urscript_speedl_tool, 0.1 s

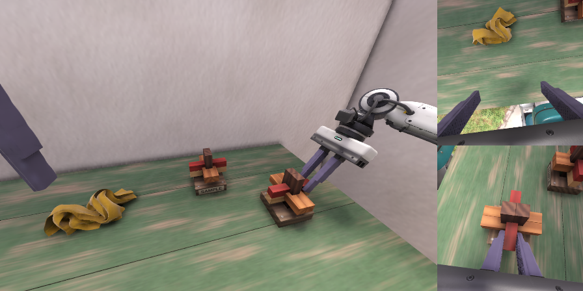R 251 310 317, -48 87 -12, -25 0 97, 23. L -280 119 116, 0 100 0, 97 0 25, 128. Base. Camera 402, 0 49 87, 100 0 0

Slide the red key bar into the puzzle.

speedl(in_tool([0.003, 0.002, 0.002, 0.00, 0.00, 0.00]), a=5) # right
rq_move(179) # right
speedl(in_tool([0.000, 0.000, 0.000, 0.00, 0.00, 0.00]), a=5) # left
rq_move(0) # left
set_base([0.000, 0.000, 0.00])
